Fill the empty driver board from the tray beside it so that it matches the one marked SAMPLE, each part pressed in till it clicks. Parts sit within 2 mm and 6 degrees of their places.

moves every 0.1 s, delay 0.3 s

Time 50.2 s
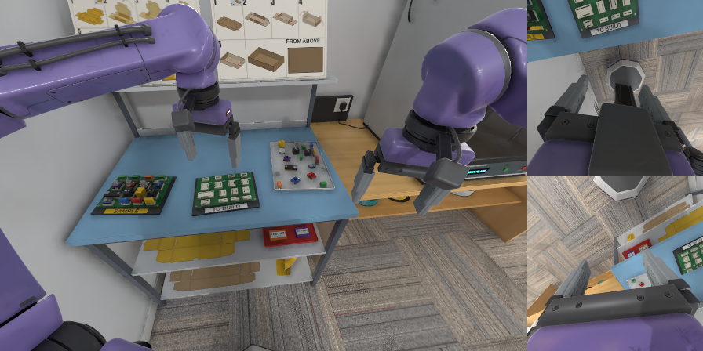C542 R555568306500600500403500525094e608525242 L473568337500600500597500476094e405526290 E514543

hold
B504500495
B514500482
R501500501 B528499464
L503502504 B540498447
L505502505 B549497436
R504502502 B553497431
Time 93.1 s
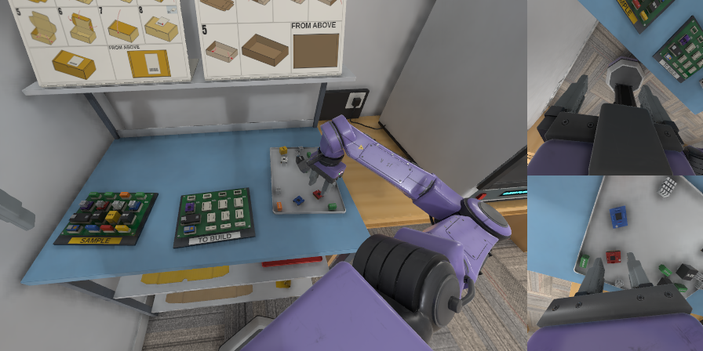C547 R547629353499600501443499582042e609595300 L401566281500600500582500557094e392525198 E465548

hold
hold
hold
hold
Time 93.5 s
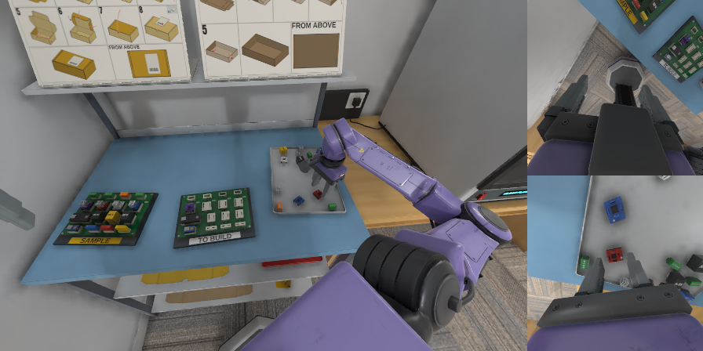C547 R548631353500600501449499586042e610596299 L401566281500600500582500557094e392525198 E465548

R499506500499499500500
R499512500
R499517500
R500518499
R500515499
R500511499
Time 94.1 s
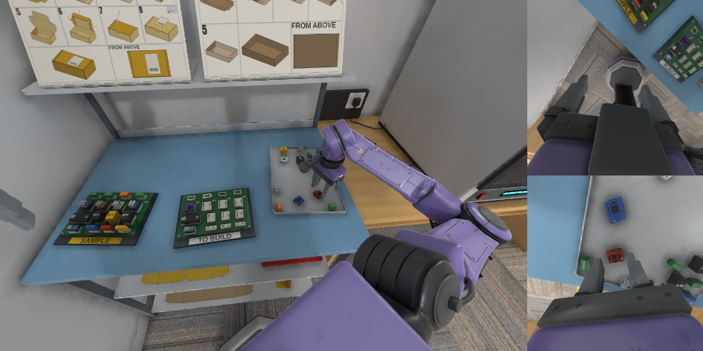C547 R548633354500600500448500586042e610596299 L401566281500600500582500557094e392525198 E465548

hold
hold
hold
R500500500500500500460
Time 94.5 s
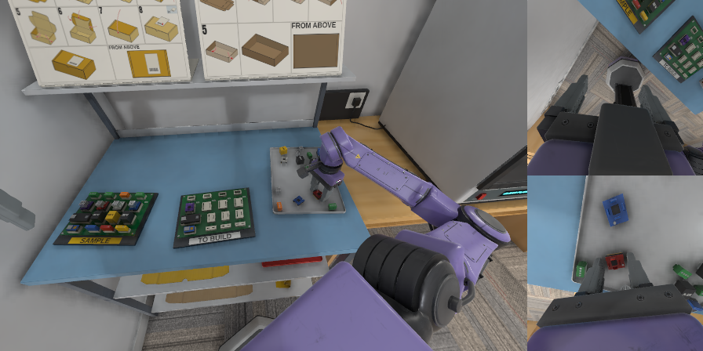C547 R548637353500600500448500586042e610598298 L401566281500600500582500557094e392525198 E465548

R500500500500500500460
R500500500500500500470
hold
R500498500
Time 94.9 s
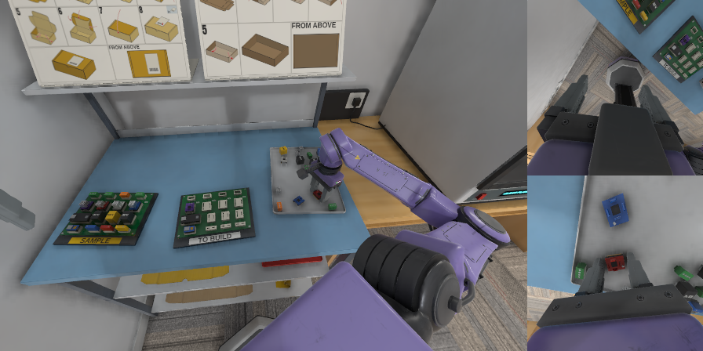C547 R548638353500600500448500586030e610598298 L401566281500600500582500557094e392525198 E465548

R500493500
R498485500500502500500
R489476498500504500500
R476471497500505500500
R460474495500506499500
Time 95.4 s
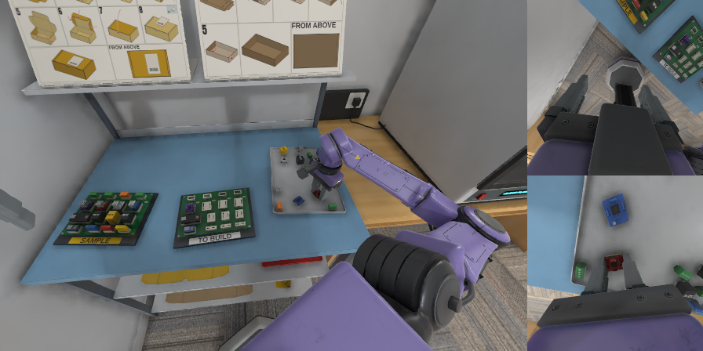C547 R548637353500600500448500586030e610597299 L401566281500600500582500557094e392525198 E465548

R447481493500506500500e485455543
R440489492500507500500e481431548
R436494491500507501500e473414545
R434498490500508501500e460411543
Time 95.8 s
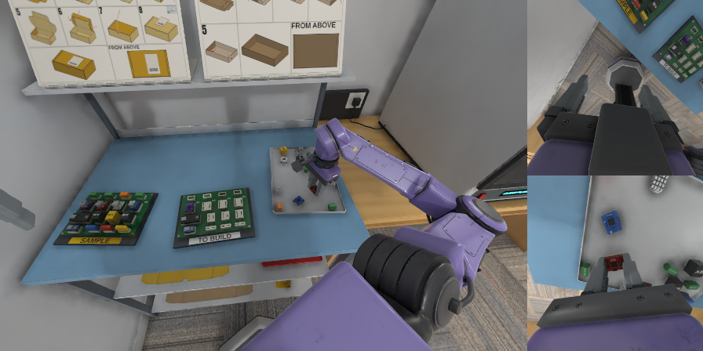C547 R540629352501600500453500588030e607589308 L401566281500600500582500557094e392525198 E465548

R433500490499508502500
R431501490499507502500
R431501490499507502500
R431501490500507502500
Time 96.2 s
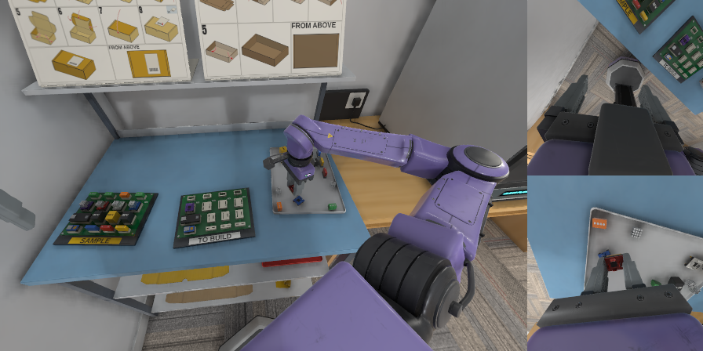C547 R520626350502600501460500592030e595561323 L401566281500600500582500557094e392525198 E465548

R431500489500507502500
R431500489500506502500
R431500489500506502500
R431501489500506502500
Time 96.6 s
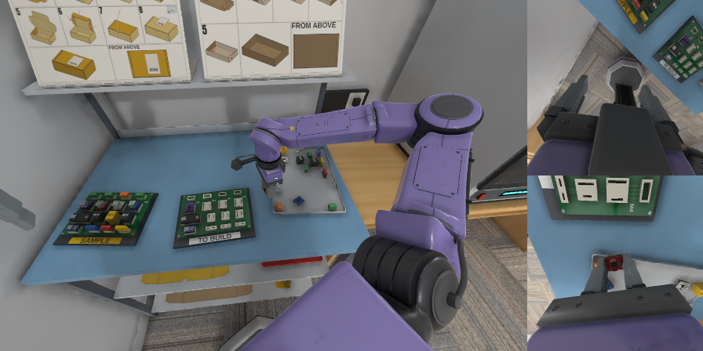C547 R499627347502600500468501595030e575548332 L401566281500600500582500557094e392525198 E465548

R432501490500507502500
R432502490500507502500
R435505491500507501500
R445510492500507501500
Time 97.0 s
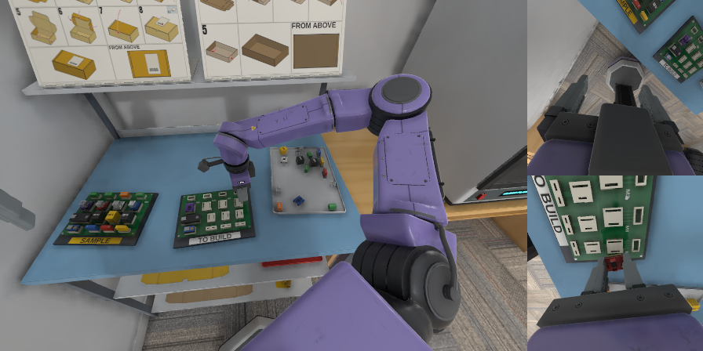C547 R478627345502600500474500597030e554545337 L401566281500600500582500557094e392525198 E465548

R458515494500506501500
R475515496
R488512498
R496507500500501501500
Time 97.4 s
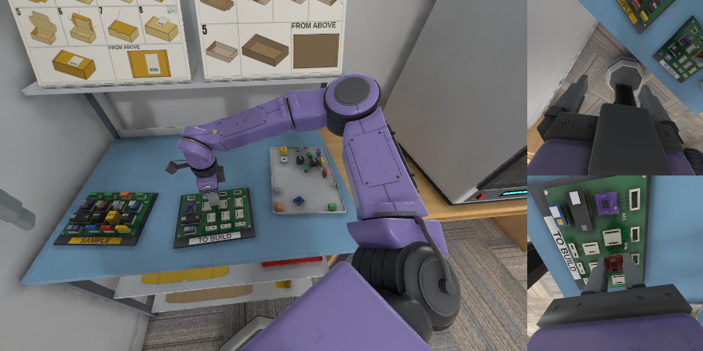C547 R458628342502600500482500598030e536547337 L401566281500600500582500557094e392525198 E465548

hold
hold
hold
hold
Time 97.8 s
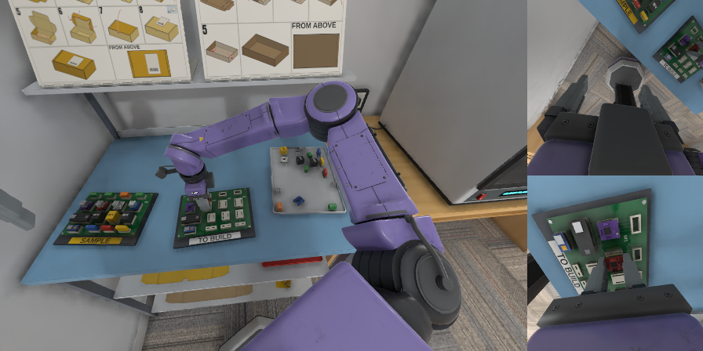C547 R454632341501600500485500599030e532549337 L401566281500600500582500557094e392525198 E465548

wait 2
R500501499
R501503499500501501500
R501505499
R501507500
R500512500
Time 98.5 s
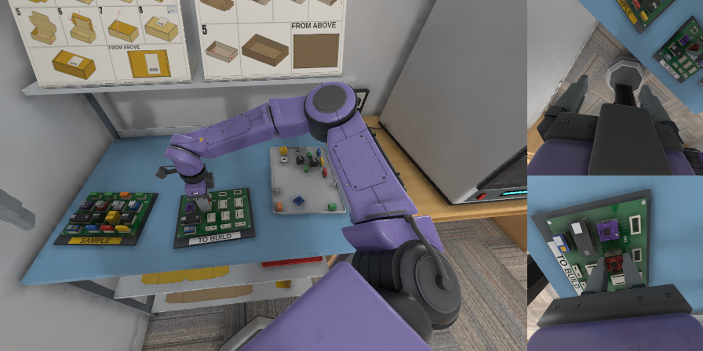C547 R454632341500600500485500599030e532549337 L401566281500600500582500557094e392525198 E465548

R500516500
R500515500
hold
R500504500500500499500
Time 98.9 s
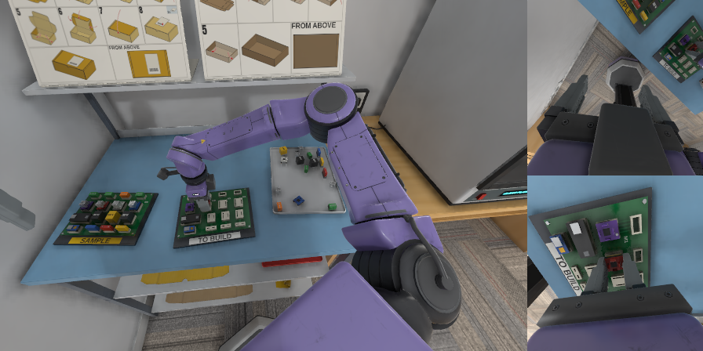C547 R454634341499600500486500599030e532551338 L400566281500600500582500557094e392525199 E465548

R500499500
R500498500
hold
hold
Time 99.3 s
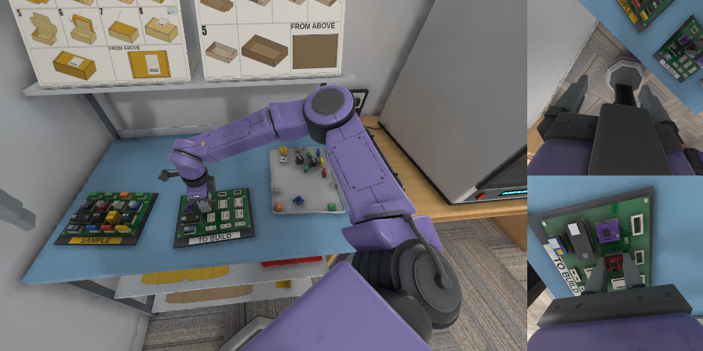C547 R454635341500600500486500599030e532551338 L401566281500600500582500557094e392525199 E465548

hold
R500498500500500500510
R500498500500500500505
hold
hold
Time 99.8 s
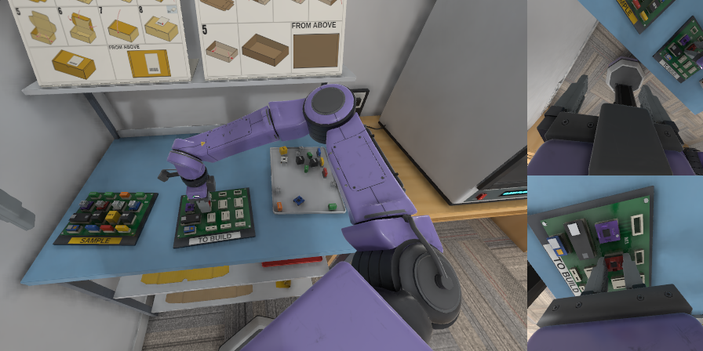C547 R454635341500600500486500599030e532551337 L401566281500600500582500557094e392525198 E465548

hold
hold
R500497500
R500491500
R502481501
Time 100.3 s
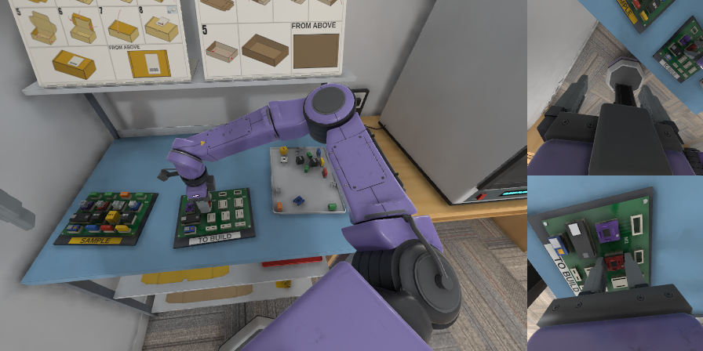C547 R454635341500600500486500599035e532550338 L401566281500600500582500557094e392525198 E465548

R505472504
R515473512500502500503
R530481525500503500500
R544492536500505500500
